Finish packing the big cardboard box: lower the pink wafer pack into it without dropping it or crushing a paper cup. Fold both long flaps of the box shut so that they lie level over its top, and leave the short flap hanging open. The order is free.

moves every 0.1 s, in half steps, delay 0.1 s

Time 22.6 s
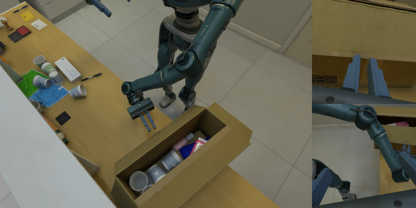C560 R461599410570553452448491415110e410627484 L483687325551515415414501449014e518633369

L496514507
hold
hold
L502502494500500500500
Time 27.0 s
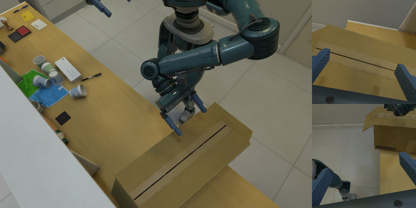C560 R461600410570553452448491415110e410627484 L520640312557551436425500434110e560585345

hold
L500500500
hold
hold
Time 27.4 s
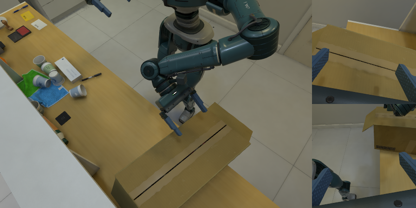C560 R461599410570553452448491415110e410627484 L520640312557551436425500434110e560585345

hold
hold
hold
hold
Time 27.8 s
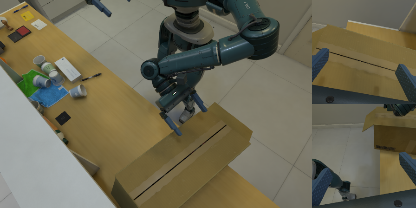C560 R461599410570553452448491415110e410627484 L520640312557551436425500434110e560585345

done
